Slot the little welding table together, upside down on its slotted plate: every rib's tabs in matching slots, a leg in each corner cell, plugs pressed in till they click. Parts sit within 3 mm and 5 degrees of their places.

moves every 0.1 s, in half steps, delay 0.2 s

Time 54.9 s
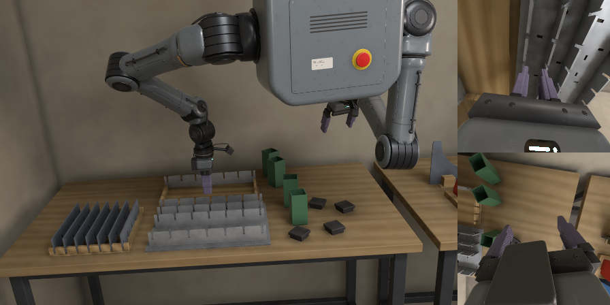C520 R588628637488590542595498532094e606614533 L469666605500600500499500400024e422552567

L497490599
L497490599
L498490593
L495494580
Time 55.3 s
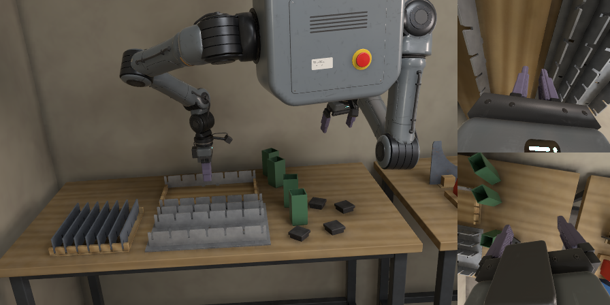C520 R588628637488590542595498532094e606614533 L468663627500600500499500400024e430552578

L497498568
L498504554
L498510538
L498514516
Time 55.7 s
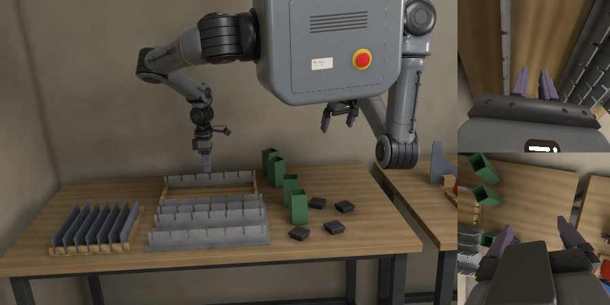C520 R588628637488590542595498532094e606614533 L468662644500600500499500400024e439552588

L500514502
L500510500
L500504500
L500502500500498500500
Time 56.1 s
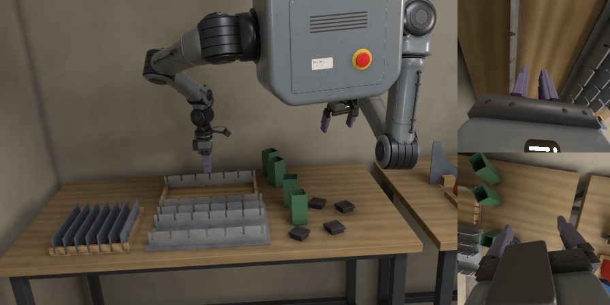C520 R588628637488590542595498532094e606614533 L467665647500600500499500400024e444554591

hold
hold
hold
L500500512
L500500526
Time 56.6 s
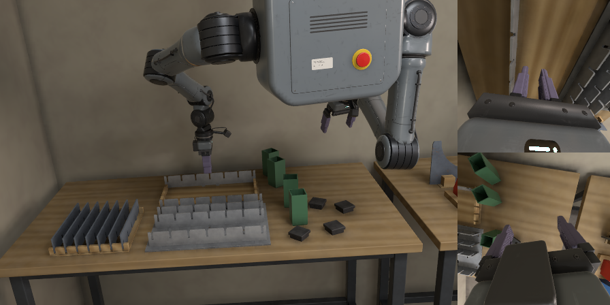C520 R588628637488590542595498532094e606614533 L467666647500600500499500400024e444554591

L502502539
L501508547
L501524545502500500500
L502540539
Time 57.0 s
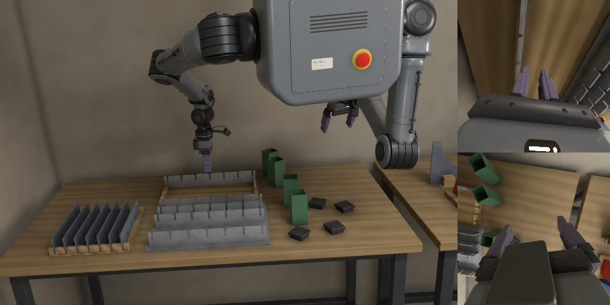C520 R588628637488590542595498532094e606614533 L467666652500600500499500400024e449555594

L501546520
L501542508
L498530500
L500518500
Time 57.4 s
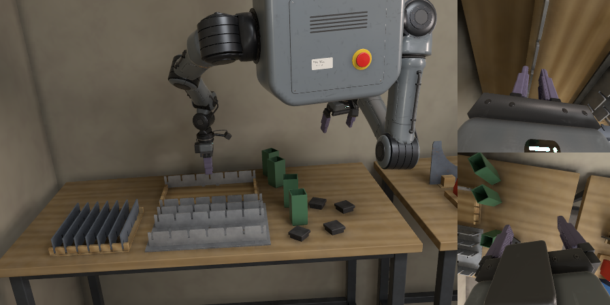C520 R589628637488590542595498532094e606614533 L468673660500600500499500400024e463562599

L500510502e512502504
L500506502e508496503
hold
hold
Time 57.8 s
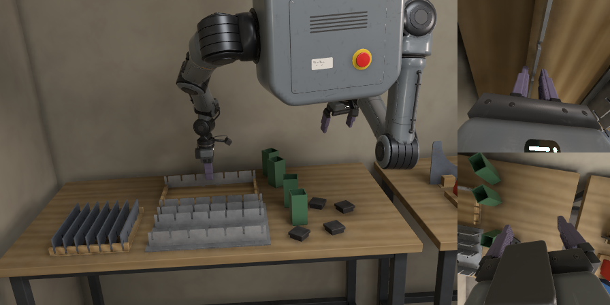C520 R588628637488590542595498532094e606614533 L467678660500600500499500400024e468565599

hold
L500500498500500500476
hold
hold
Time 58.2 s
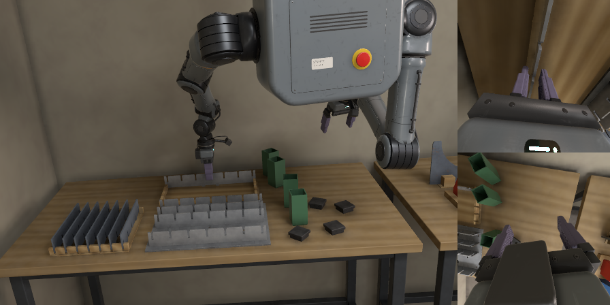C520 R588628637488590542595498532094e606614533 L467678661500600501499501400024e469565599

hold
hold
hold
hold
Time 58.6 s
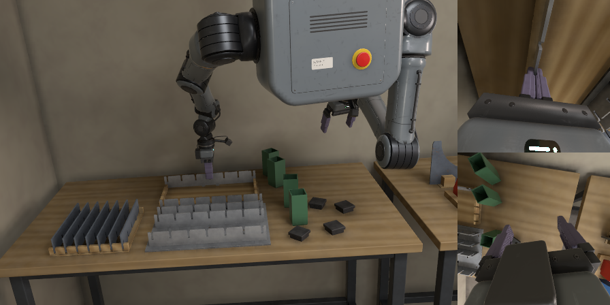C520 R588628638488590542595498532094e606614533 L467678661500600501499501400005e468565599

hold
L500486500
L500468498
L499446496
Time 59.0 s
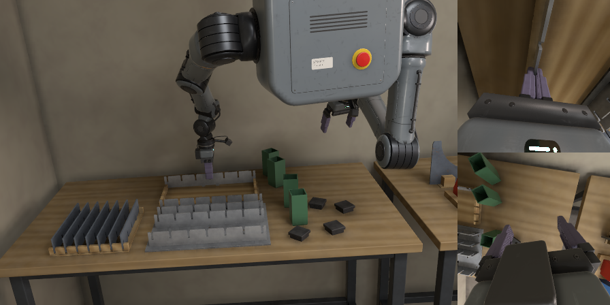C520 R588628637488590542595498532094e606614533 L467678661500600501499501400005e468564599

L496434485
L497438455
L500454425
L501472403
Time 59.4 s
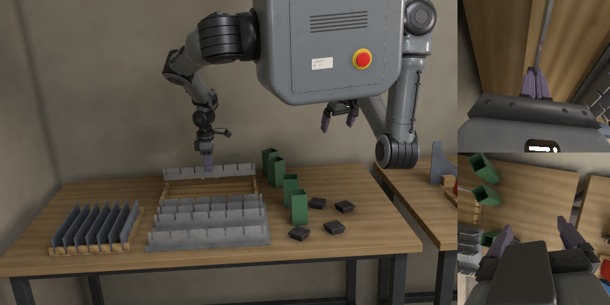C520 R588628637488590542595498532094e606614533 L467668657499600501499501400005e458557598

L503484393
L503486393
L503488393
L501488393
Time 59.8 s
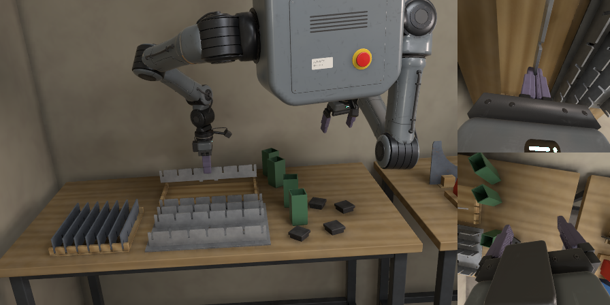C520 R588628637488590542595498532094e605614533 L468663636499600501500501400005e438549587

L501490391
L501492391
L501496391
L501498391
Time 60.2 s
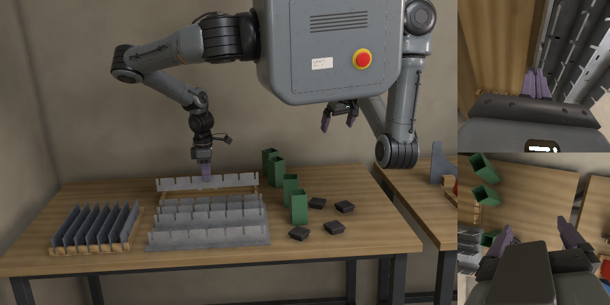C520 R588628637488590542595498532094e606614533 L468661612499600501499501400005e425547574

L503498389
L501500391498502500500e473498441
L500508395e478498446
L500524411
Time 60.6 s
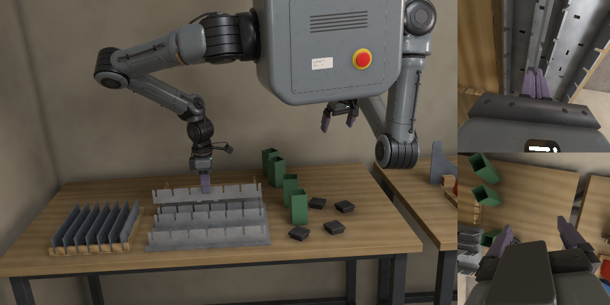C520 R588628637488590542595498532094e606614533 L469661587500600501499501400005e417548559

L502540425
L502546448
L499542469
L498530489
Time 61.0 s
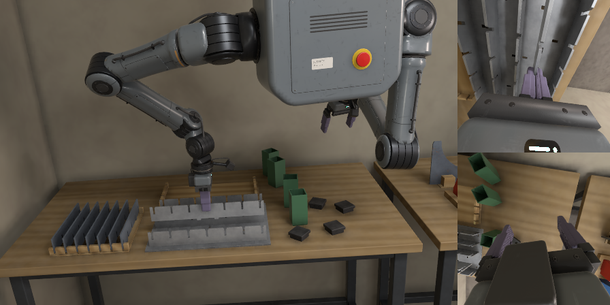C520 R589628637488590542595498532094e606614533 L470668568500600500498500400005e414550549

L500516498
L500506500
L500502500
hold
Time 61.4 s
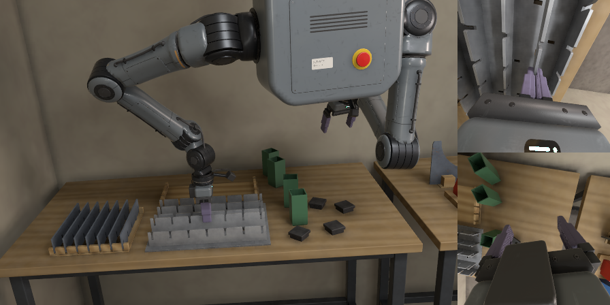C520 R589628637488590542595498532094e606614533 L470675566500600500499500400005e415554549

hold
hold
L498500500
L498506500
L500508500
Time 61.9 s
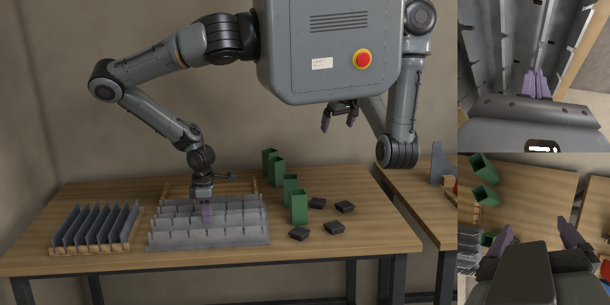C520 R588628637488590542595498532094e606614533 L470676566500600500498500400005e415554549

L500506502
L500504502
L498502500
L498504500
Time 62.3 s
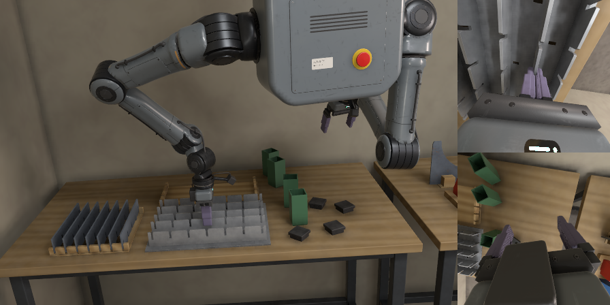C520 R589628637488590542595498532094e606614533 L470678566500600500498500400005e416556550

L500506500
L500502500
hold
hold
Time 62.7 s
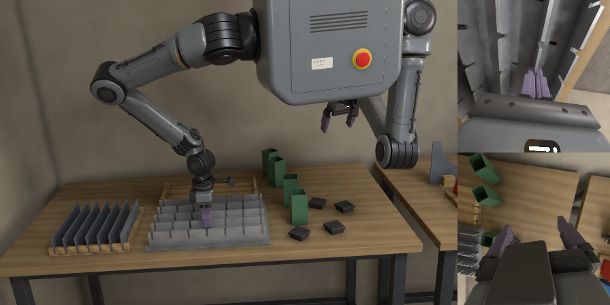C520 R588628637488590542595498532094e606614533 L469679566500600500499500400005e416556551

L500496500
hold
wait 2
L500500500500500500519
hold
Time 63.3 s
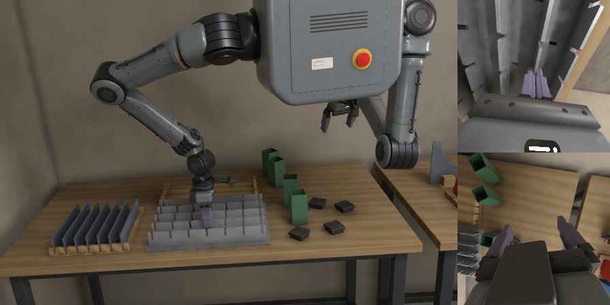C520 R588628637488590542595498532094e606614533 L470679566500600500498500400005e416556550

hold
hold
hold
hold
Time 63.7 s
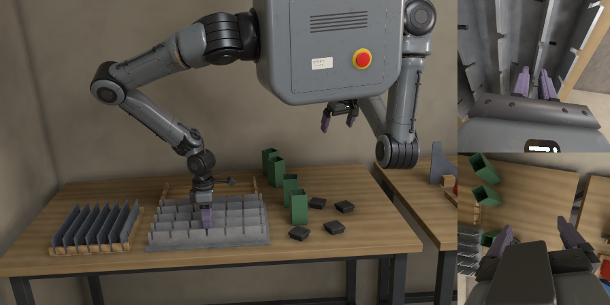C520 R588628637488590542595498532094e606614533 L470679566500600500499500400024e416556551

L500496500
L500484500
L498468502
L493450503
L485444506500492500500
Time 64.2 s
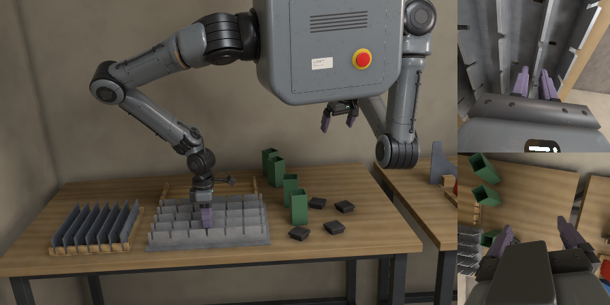C520 R588628637488590542595498532094e606614533 L470678566500600500498500400024e416556550

L470456513500474500500
L452472521500454500500
L433484530500438500500
L420490534498430500500
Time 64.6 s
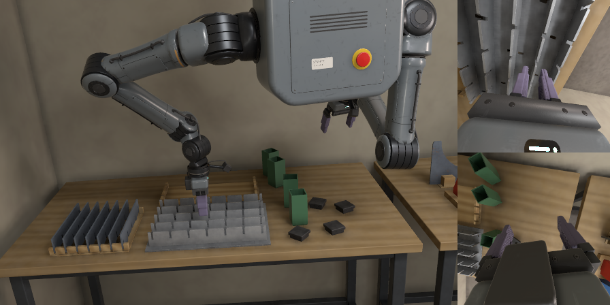C520 R588628637488590542595498532094e606614533 L466667567500600500508500400024e412549544

L415492537500428500500
L417492538500430500500
L417494538500428500500
L417494538500428500500
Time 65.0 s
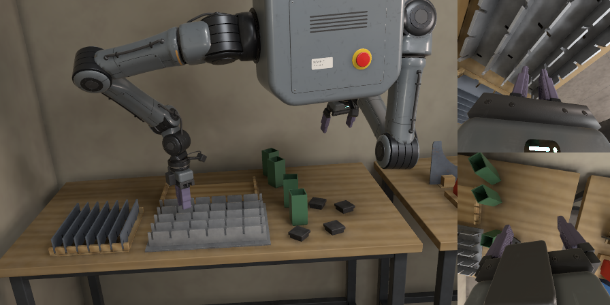C520 R588628637488590542595498532094e606614533 L452664573500600500550500413024e410544536

L415492535500430500500
L422492534500432500500e499492504
L434494530500436502500e500494510
L450498524500448502500e501498508
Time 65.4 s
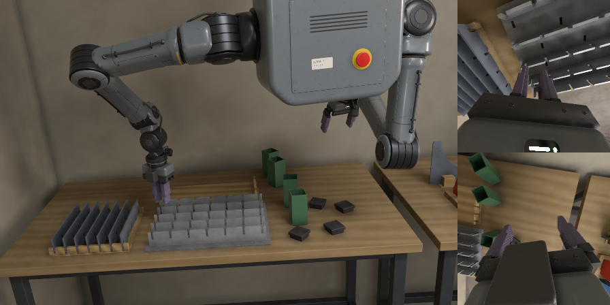C520 R588628637488590542595498532094e606614533 L431663582500600500591500458024e409542533

L461506516500466500500e502504512
L472512512500482500500
L485514508
L496514501
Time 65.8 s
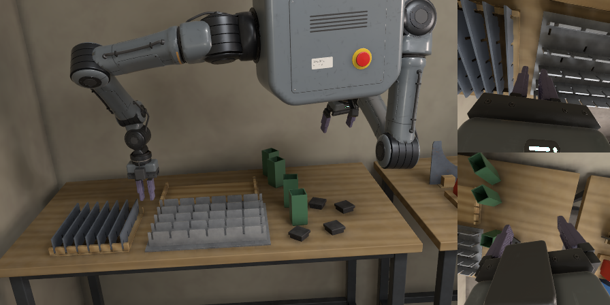C520 R588628637488590542595498532094e606614533 L419662587500600500600500494024e409541535

L500510500
L502504500
hold
hold
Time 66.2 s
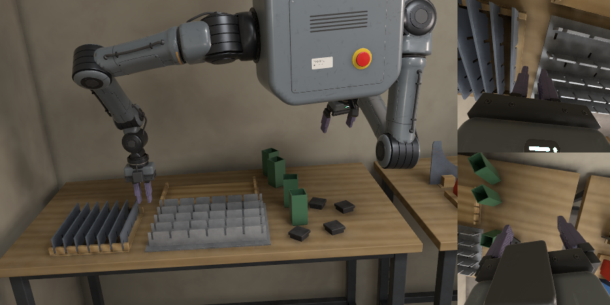C520 R588628637488590542595498532094e606614533 L417665588500600500600500499024e410543537

L488502498
L474504500
L460504500
L453508501502500500500
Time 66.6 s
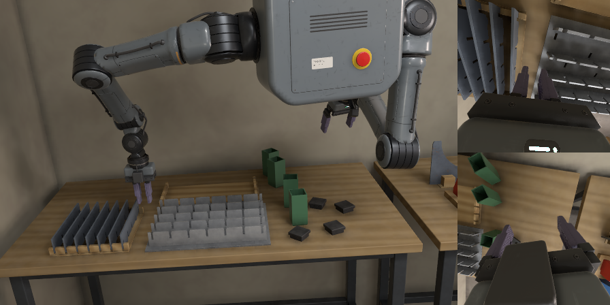C520 R588628637488590542595498532094e606614533 L416665588500600500600500499024e410543537

L455524501
L464540500
L480546501
L494542501
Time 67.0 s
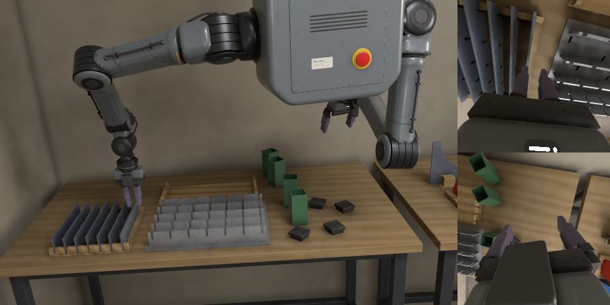C520 R588628637488590542595498532094e606614533 L406668588500600500600500499024e410544538

L500530500
L500518500
L500508500
L500504500
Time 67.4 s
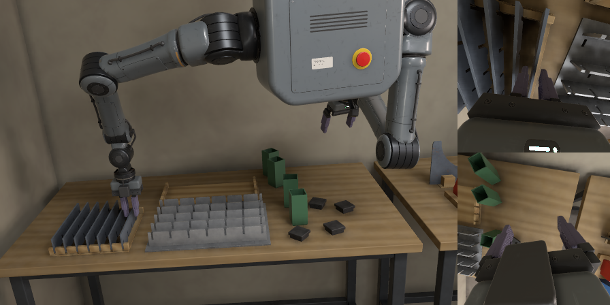C520 R588628637488590542595498532094e606614533 L404677588500600500600500499024e412549542

hold
hold
hold
L500500500500500502476
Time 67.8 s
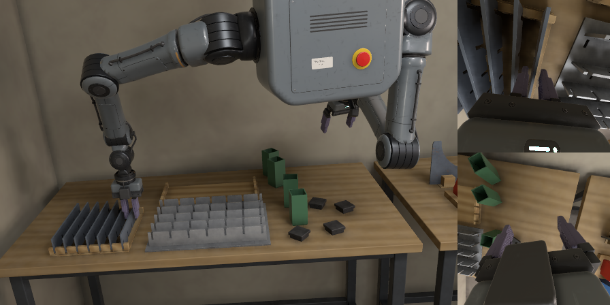C520 R588628637488590542595498532094e606614533 L404679588500600500600500499024e412550543

hold
hold
hold
L500500500
hold
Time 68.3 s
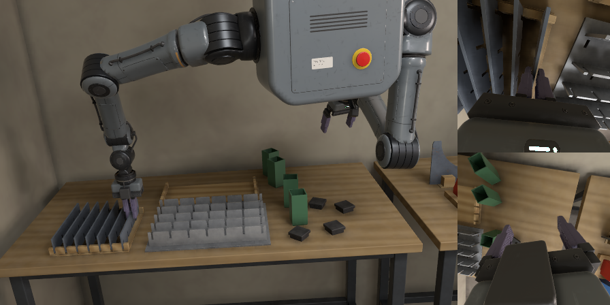C520 R588628637488590542595498532094e606614533 L404679588499600500600501499005e412550543

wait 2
L500486500
L500472500
L502454500
L508444501
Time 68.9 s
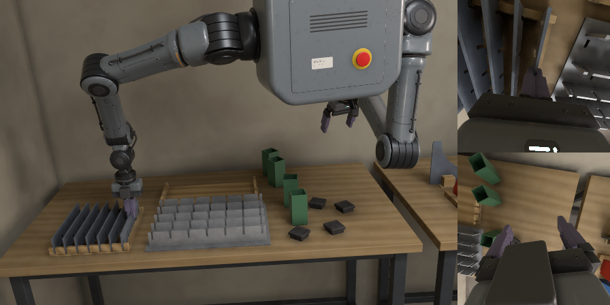C520 R589628637488590542595498532094e606614533 L404678588499600500600501499005e412549542

L530442501
L555446499
L579460498
L594476495
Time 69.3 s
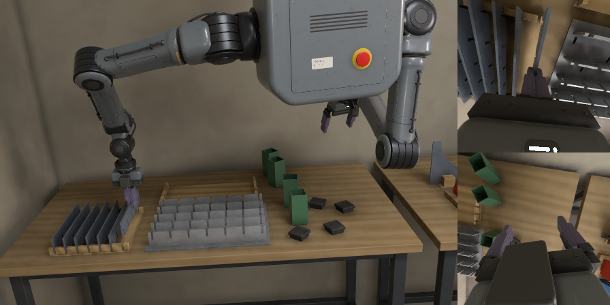C520 R588628637488590542595498532094e606614533 L407667588499600501600501499005e410543536

L600484496e502498514
L600488498
L597488499
L598490495498502498500
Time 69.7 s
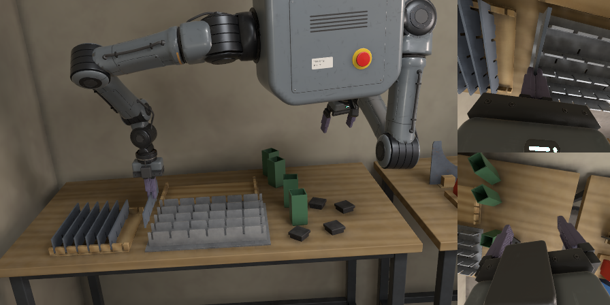C520 R589628637488590542595498532094e606614533 L426661587499600501600501499005e409541535

L590492496
L575496498
L553510498
L533522497
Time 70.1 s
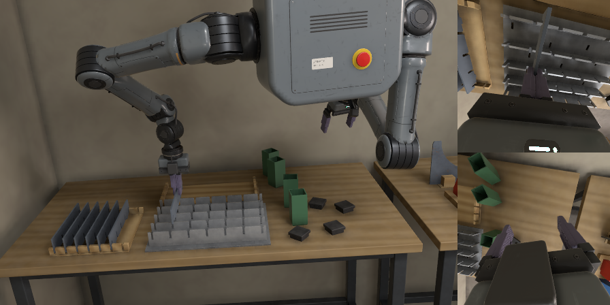C520 R589628637488590542595498532094e606614533 L448659587500600501600500499005e410544541

L514520498
L504514499
L500506502
L500502502
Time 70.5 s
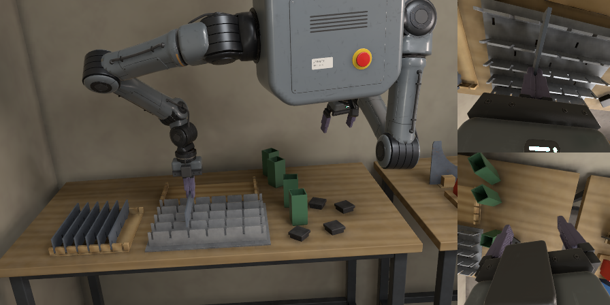C520 R589628637488590542595498532094e606614533 L456663587500600501600500498005e412548547

hold
hold
hold
L498504500
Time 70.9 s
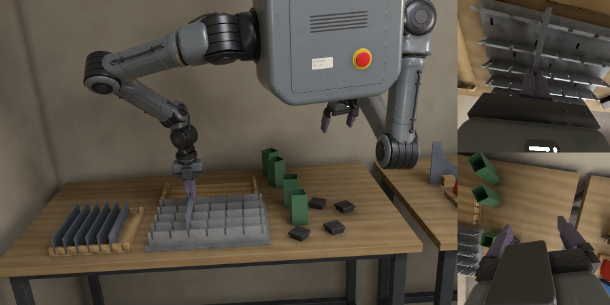C520 R588628637488590542595498532094e606614533 L456664587500600501600500498005e413548547

L498512500
L498518500
L500520500e506504515
L500524500
L498524502
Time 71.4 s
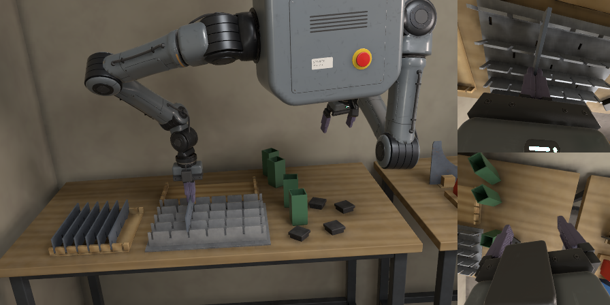C520 R588628637488590542595498532094e606614533 L456667587500600501600500498005e413550548

L498524498
L500524500
L500522500498500502500
L500518500
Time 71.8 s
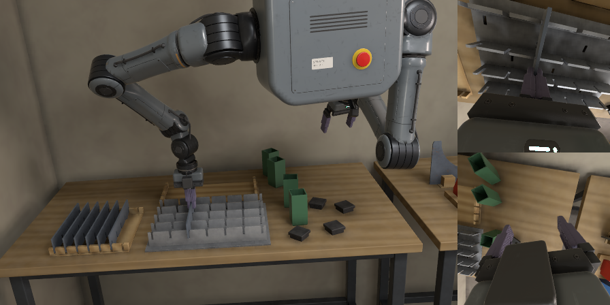C520 R588628637488590542595498532094e606614533 L456673587500600501600500498005e415552551

L498514500
L500510498
L500508500
L500508500
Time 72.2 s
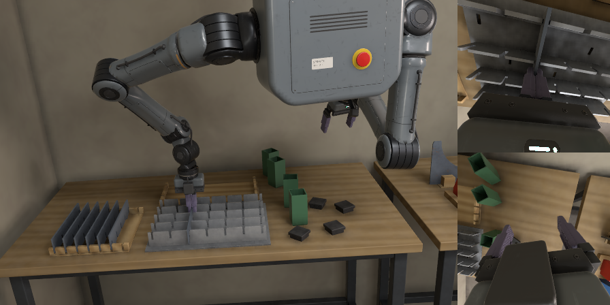C520 R588628637488590542595498532094e606614533 L456678587499600500600501498005e416555553

L500504500
hold
hold
L500498500
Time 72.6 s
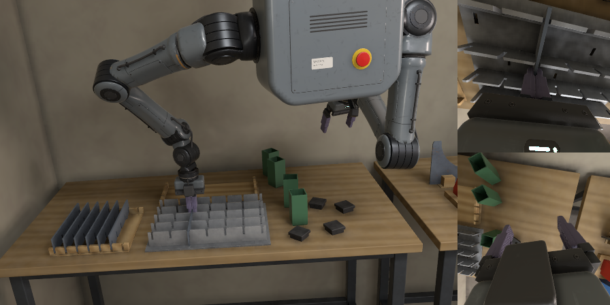C520 R588628637488590542595498532094e606614533 L456679587499600500600501498005e417555553

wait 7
L500500500500500500519
hold
hold
hold
hold
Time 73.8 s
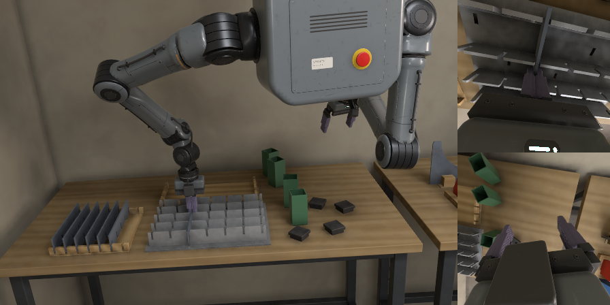C520 R588628637488590542595498532094e606614533 L456679587499600500600501498005e417555553

hold
L500498500
L500490500
L498478500
L496462499
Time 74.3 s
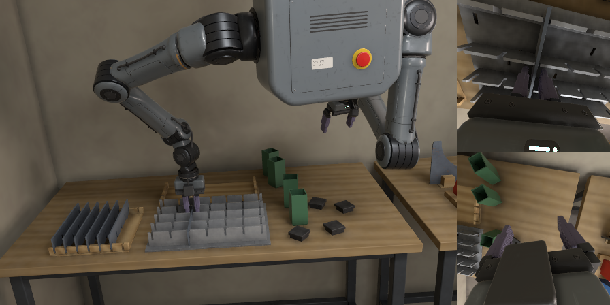C520 R588628637488590542595498532094e606614533 L456679587499600500600501498024e417555553

L492450499
L469448501
L443456503
L420470504
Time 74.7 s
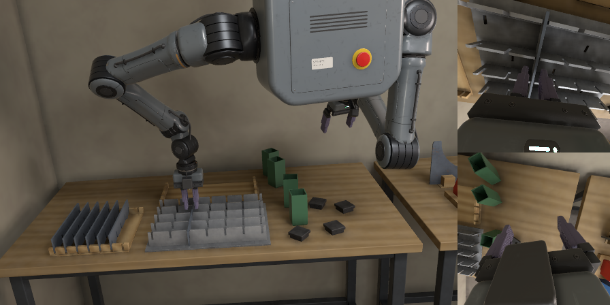C520 R588628637488590542595498532094e606614533 L455671587499600500600501498024e414551550

L406484503
L404488503
L408490504
L417492503500498500500
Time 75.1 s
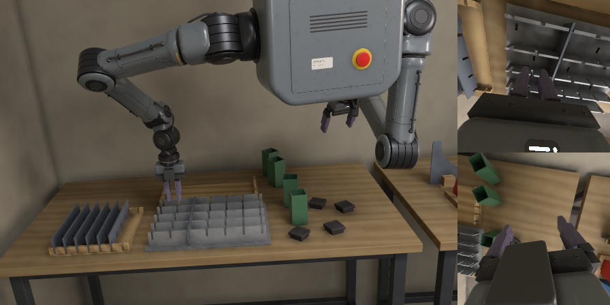C520 R588628637488590542595498532094e606614533 L439664588499600500600501498024e411545540

L429494503
L445502503
L461510502
L482514501
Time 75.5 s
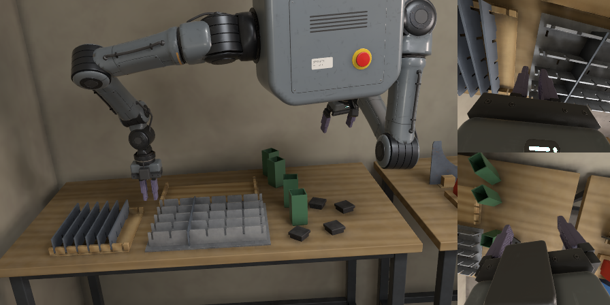C520 R588628637488590542595498532094e606614533 L420662588500600500600500499024e409542535

L494512499
L500508500
L500506500
hold
